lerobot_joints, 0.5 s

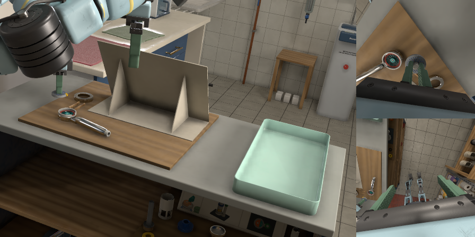R joints 120 23 -74 78 -77 115 -120, 481 -130 447, 0 0 -100, 0 -100 0, 110. L joints 64 107 -83 128 80 -59 -146, 222 498 93, 1 -1 -100, -19 98 -1, 14. Torso joints 499. Base. Camera 483 -1146 754, 10 91 -40, 99 -5 13
{"right_j1.pos": 120.0, "right_j2.pos": 22.9, "right_j3.pos": -74.1, "right_j4.pos": 78.1, "right_j5.pos": -77.2, "right_j6.pos": 115.1, "right_j7.pos": -119.6, "right_grip.pos": 100, "left_j1.pos": 63.7, "left_j2.pos": 107.5, "left_j3.pos": -82.8, "left_j4.pos": 127.6, "left_j5.pos": 80.3, "left_j6.pos": -59.1, "left_j7.pos": -145.7, "left_grip.pos": 13, "t1.pos": 499.4, "forward.pos": 0.0, "left.pos": 0.0, "turn_left.pos": 0.0}

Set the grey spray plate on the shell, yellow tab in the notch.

{"right_j1.pos": 119.9, "right_j2.pos": 22.9, "right_j3.pos": -74.1, "right_j4.pos": 78.1, "right_j5.pos": -77.3, "right_j6.pos": 115.1, "right_j7.pos": -119.7, "right_grip.pos": 100, "left_j1.pos": 61.5, "left_j2.pos": 100.5, "left_j3.pos": -78.6, "left_j4.pos": 132.4, "left_j5.pos": 75.9, "left_j6.pos": -63.7, "left_j7.pos": -162.8, "left_grip.pos": 7, "t1.pos": 499.3, "forward.pos": 0.0, "left.pos": 0.0, "turn_left.pos": 0.0}
